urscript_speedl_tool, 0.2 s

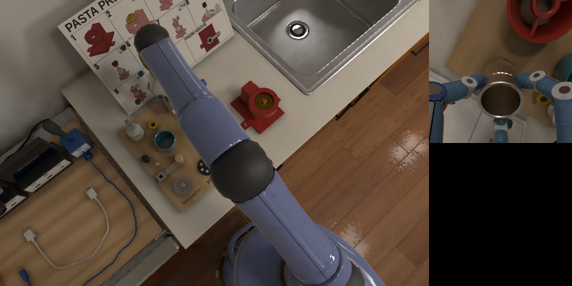R -139 779 375, 0 100 1, -69 0 -72, 44, tips 0 -30 146, 26 15 146, -27 16 146. Base. Camera 1759, -3 96 30, 100 3 0

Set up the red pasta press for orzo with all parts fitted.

speedl(in_tool([0.024, -0.023, -0.127, 0.00, 0.00, -0.13]), a=5)
rq_move(202)
set_thumb([0.000, 0.000, 0.000])
set_index([0.000, 0.000, 0.000])
set_middle([0.000, 0.000, 0.000])
set_base([0.000, 0.000, 0.00])
